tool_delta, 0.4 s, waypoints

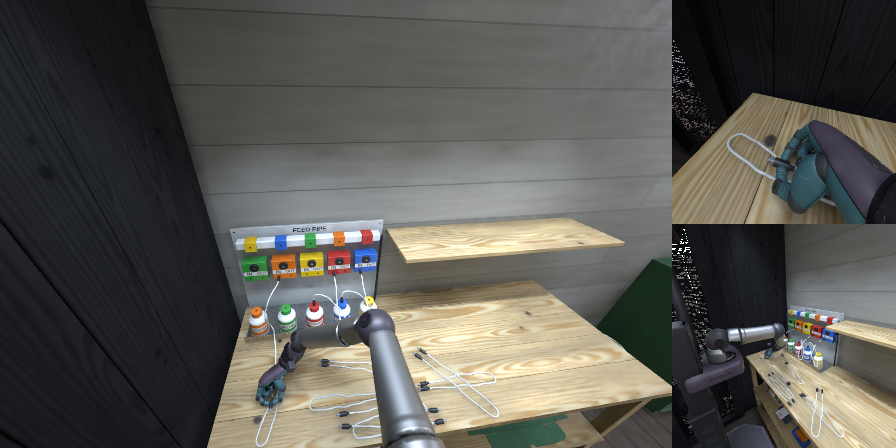R -227 924 389, 5 85 -52, -100 0 -10, 2, tips 18 33 108, 18 55 110, 7 45 63, -10 43 56, -22 42 51. Base. Camera 929, 0 47 88, 100 0 0

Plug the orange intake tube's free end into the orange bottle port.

R499500504500500500514t499487500i498515498m500499505r500498504l500499501 B500500500
